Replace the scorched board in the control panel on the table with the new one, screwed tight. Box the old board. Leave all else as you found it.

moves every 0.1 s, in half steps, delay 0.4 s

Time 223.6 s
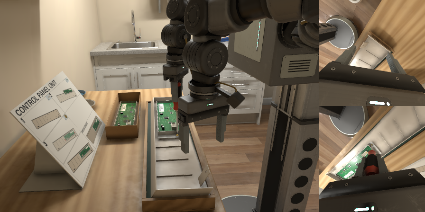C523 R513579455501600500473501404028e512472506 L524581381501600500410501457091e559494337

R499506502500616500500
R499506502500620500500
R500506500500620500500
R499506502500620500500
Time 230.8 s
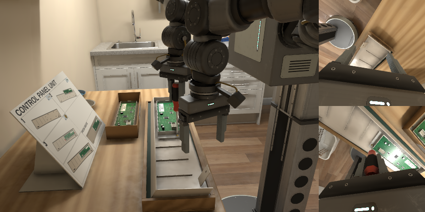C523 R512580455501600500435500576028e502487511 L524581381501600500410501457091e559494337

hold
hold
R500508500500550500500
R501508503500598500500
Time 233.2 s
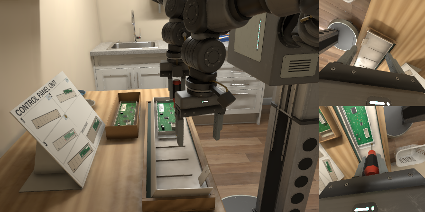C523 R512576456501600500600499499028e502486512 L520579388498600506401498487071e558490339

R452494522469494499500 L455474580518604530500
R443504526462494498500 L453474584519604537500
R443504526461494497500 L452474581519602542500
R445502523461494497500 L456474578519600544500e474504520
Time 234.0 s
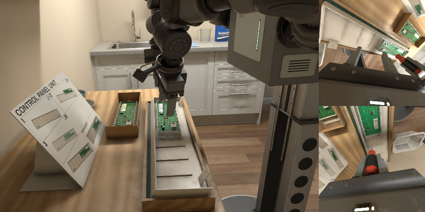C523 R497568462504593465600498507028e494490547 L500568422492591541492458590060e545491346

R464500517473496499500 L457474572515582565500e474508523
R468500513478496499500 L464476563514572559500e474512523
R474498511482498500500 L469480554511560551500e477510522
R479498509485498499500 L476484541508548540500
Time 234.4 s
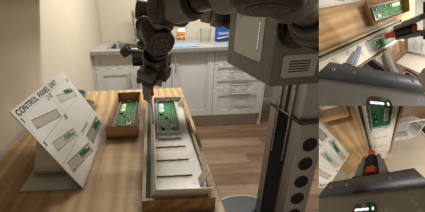C523 R486568466508582443599498511028e493501566 L490563439489582557568464564060e539492352

R484498509487498500500 L484490530507536529500
R491498504 L492492519505518516500
hold
hold
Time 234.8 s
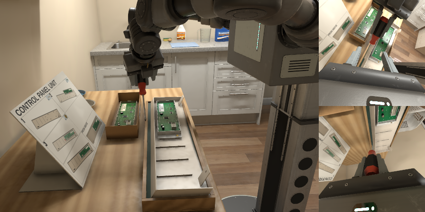C523 R480569469510573432599500514028e494509575 L483558450490573568597493522060e533493358

hold
hold
R499500502
hold
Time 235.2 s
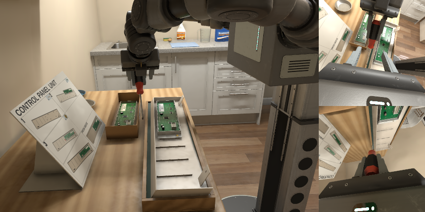C523 R479568469510571430599500514028e495510576 L481557453490571570599500514060e532494359

hold
L498516512
L496532529
L494542540
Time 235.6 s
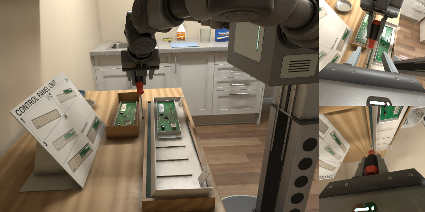C523 R479568469510571430599500514028e495510576 L481557453490571570599500514060e532494358

L493544544
L493546542
L495540538
L497530530
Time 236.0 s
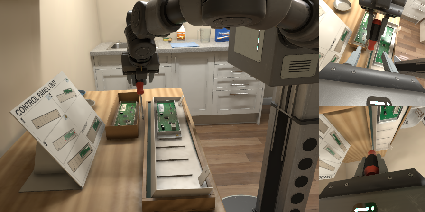C523 R479568469510571430599500514028e495510576 L481563458490571570599500514060e528497362

L498522521
L499512511
L500504504
L500500500
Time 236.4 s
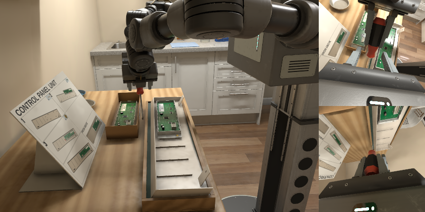C523 R479568469510571430599500514028e495510576 L479571466490571570599500514060e523502367

hold
L501500498500500500460
L500500500500500500460
L500500500500500500460
L502498501500500500460
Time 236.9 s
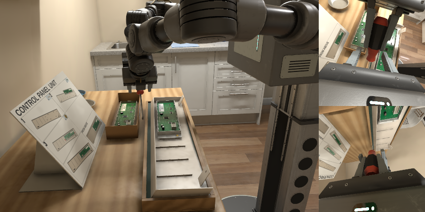C523 R479568469510571430599500514028e495510576 L479573468490571570599500514060e522504370

L500498500
hold
hold
hold
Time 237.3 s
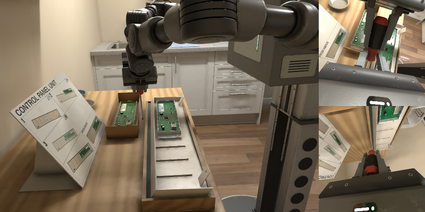C523 R479568469510571430599500514028e495510576 L479574468490571570599500514028e522504370

R502500501500500500520
hold
hold
hold
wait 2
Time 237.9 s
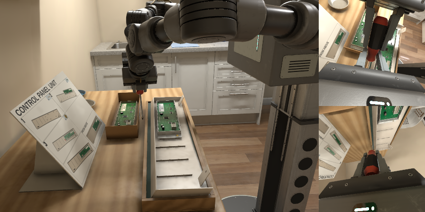C523 R479568469510571430599500514046e495510576 L479573468490571570599500514028e521504370

R500490509
R497470528
R494452549500498500500
R494438567502496501500e527454551
R504452582507482513500e532448551
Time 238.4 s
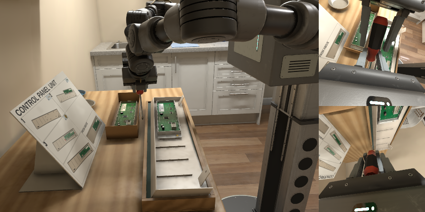C523 R479568470510571430599500514048e495510577 L479573468490571570599500514028e521504370

R518488594515456531500e530450541
R528518596522438544500e527452530 L505508487493506501500
R530532597525432550500e526454523 L509522462480514503500
R530536597527430551500e525460520 L516534436466520504500
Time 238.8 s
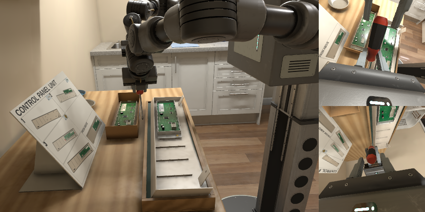C523 R477557481510571431599502517048e498504584 L479573468490571570599500514028e521504370

R530534597527430551500e528464524 L523544419456526506500
R531534596527426544500e525468520 L525550407449532507500
R531534598529420531500e518472512 L527556394442536507500
R531534598531418523500e513476505 L523554394443536508500
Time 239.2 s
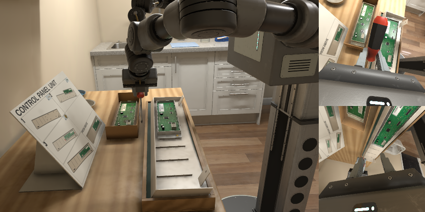C523 R484562505511587451571528565048e506492594 L481578460495580560600503505028e522500371

R529532595530418520500e512478504 L517546405450532505500e489488533
R526528587527424517500e512482504 L516536423459524505500e488512518
R523524576526434516500 L513526441469518504500e491512513
R520520560520448513500 L509516462478514502500
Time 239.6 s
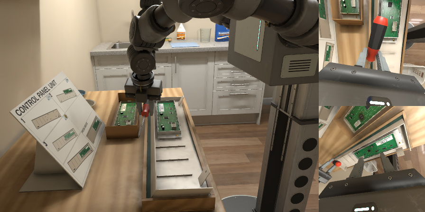C523 R490569526507596475514524596048e511486598 L486590439501597525597505477028e520490379

R516514547516460508500 L504506484
R508510532511474506500
R502504513505490503500
R502500501502498501500
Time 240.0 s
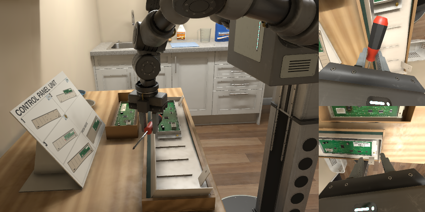C523 R495575543503600495464506593048e514483600 L489596425500600501593500462028e518491383

hold
R500500500
B500500498
B500500492
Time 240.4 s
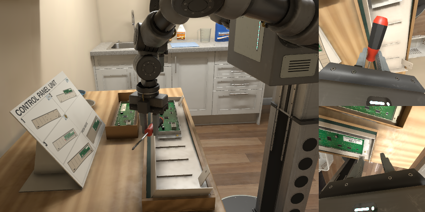C523 R496576547500600500453500588048e514483600 L489596425500600500592500462028e518491383

B500500484
B500500475
B500500466
R503500504 B500500458
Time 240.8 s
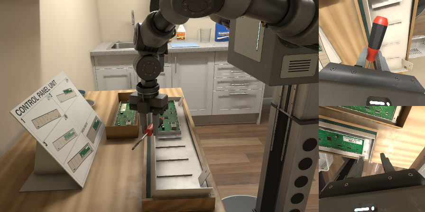C523 R496576548500600500454500589048e515483601 L489596426500600500592500461028e517491384

L500498504 B500500451
B500500445
B500500439
B500500433
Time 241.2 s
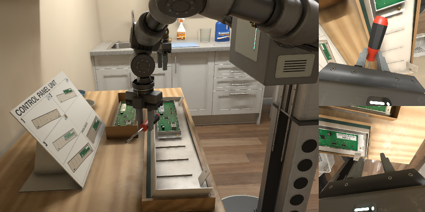C523 R503576559500600500463500593048e527483610 L484596438500600500588500452028e508491393

B500500428
B500500424
R502500501 B500500421
B500500420
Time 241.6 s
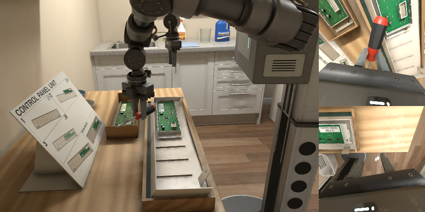C523 R516576575500600500478500597048e544483620 L478596459500600500579500439028e497491408

B500500419
R503498499 L500500500 B500500418
B500500419
B500500421
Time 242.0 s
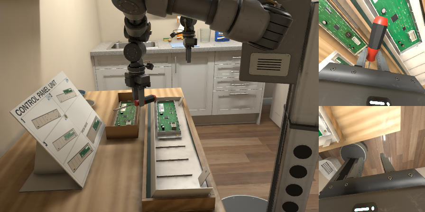C523 R543576597500600500504500600048e586483633 L476596495500600500561500420028e479491444

B500500424
B500500426
B500500431
R498500499 B500500438
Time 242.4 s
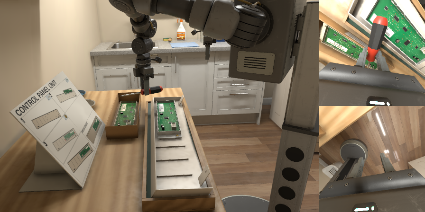C523 R573576610500600500528500596048e623483635 L482596528500600500539500408028e473492477

L499498497 B500500443
B500500449
B500500456
B500500463
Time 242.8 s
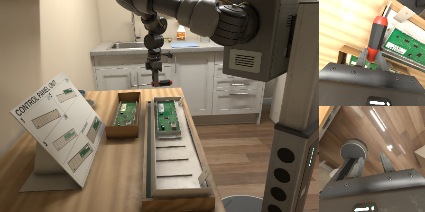C523 R600576615500600500548500588048e655483629 L494596554500600500519500402028e475492507

B500500472
R498498499 B500500480
R496498498 L497500496 B500500489
hold
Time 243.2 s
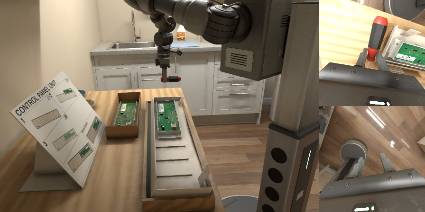C523 R617576615500600500559500581048e671483623 L504596568500600500506500400028e478491522

R496500498
hold
hold
R502500501
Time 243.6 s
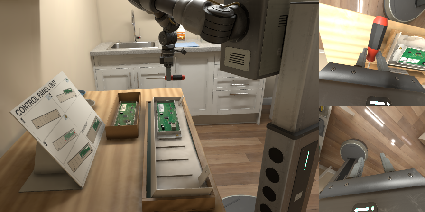C523 R623576615500600500563500578048e680483619 L508596573500600500501500400028e481491530

hold
hold
L482514513
L461532527e489538503
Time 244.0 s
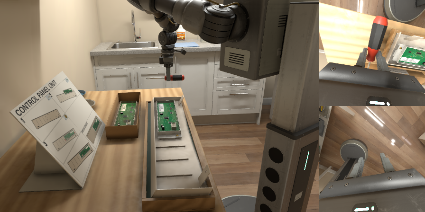C523 R623576615500600500563500578048e679483619 L508596573500600500501500400028e481491530

L445546539500498500500e489556508
L435556545
L439570542502498501500
L451582533502498501500
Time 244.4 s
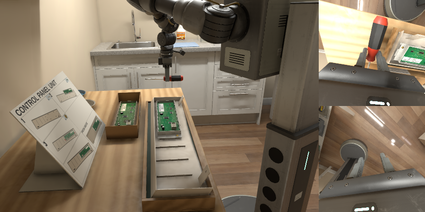C523 R623576615500600500563500578048e679483619 L504599576500600500501500400028e480495531

L472582519
L489572508
L499556502
L501538498
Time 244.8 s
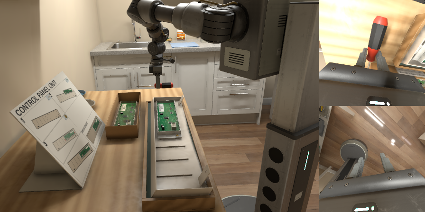C523 R623576615500600500563500578048e679483619 L491614584500600499503499400028e481509535

L501518498
hold
hold
hold
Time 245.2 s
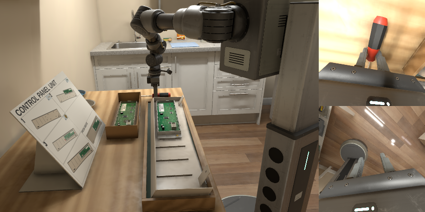C523 R623576615500600500563500578048e679483619 L490627585500600500503500400028e483519537

L500500500
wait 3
L500500500500500500520
hold
hold
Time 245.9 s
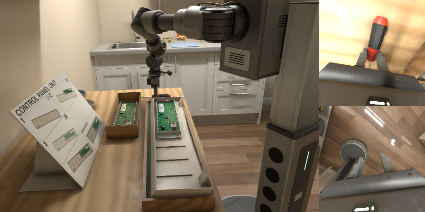C523 R623576615500600500563500578048e679483619 L490627585500600500503500400028e483519537

hold
hold
hold
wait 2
L500492500
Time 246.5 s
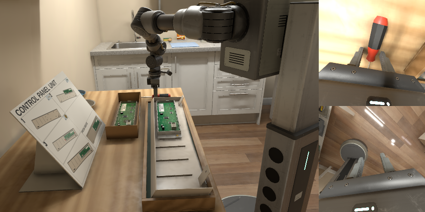C523 R623576615500600500563500578048e679483619 L490627585500600500503500400048e483519537

L501472498
L501446498
L501424498
L503410495504500500500
L506404485512500504500
L511408474516500508500
L514420469520500509500
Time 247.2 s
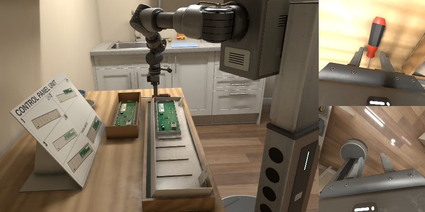C523 R623576615500600500563500578048e679483619 L490619585500600500503500400048e481511535

L514440469522500510500
L511456472519500508500
L508468481512500507500
L504484493505500503500
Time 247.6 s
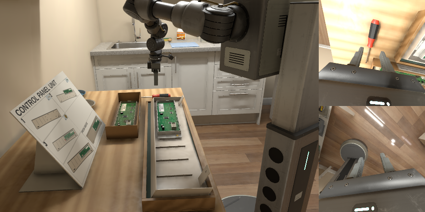C523 R623576615500600500563500578048e679483619 L492599581495599510503510401048e474496524

hold
hold
hold
hold
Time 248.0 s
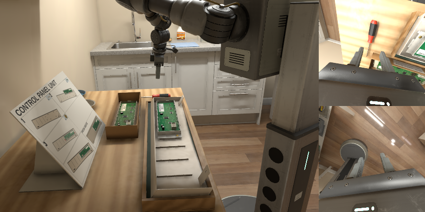C523 R623576615500600500563500578048e679483619 L494590576490597522502522402048e471491518

L501500498
hold
hold
hold
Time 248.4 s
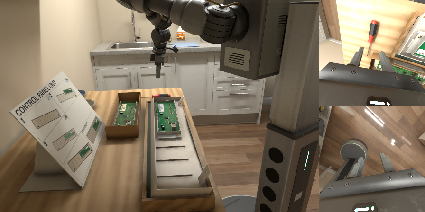C523 R623576615500600500563500578048e679483619 L494590576490597522502522403048e471491518

hold
hold
hold
hold
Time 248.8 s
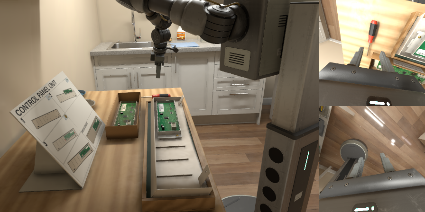C523 R623576615500600500563500578048e679483619 L494590576490597522502522403048e471491518

hold
hold
hold
hold
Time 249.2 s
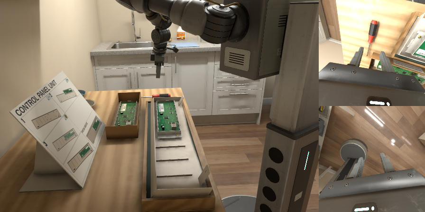C523 R623576615500600500563500578048e679483619 L494590576490597522502522403048e471491518

done
